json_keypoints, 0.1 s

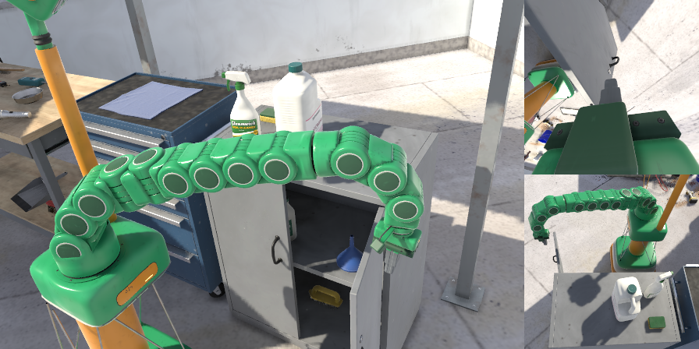R 800 313 891, -11 0 -99, 99 0 -11, 0. Camera 1056 -484 1693, -51 67 -53, 83 54 -11
{"arm": {"points": [813.2, 312.8, 1010.2, 790.1, 313.1, 892.0, 809.9, 313.1, 889.8]}}

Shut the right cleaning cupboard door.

{"arm": {"points": [810.7, 310.4, 979.9, 787.9, 311.2, 861.6, 808.2, 311.1, 859.5]}}
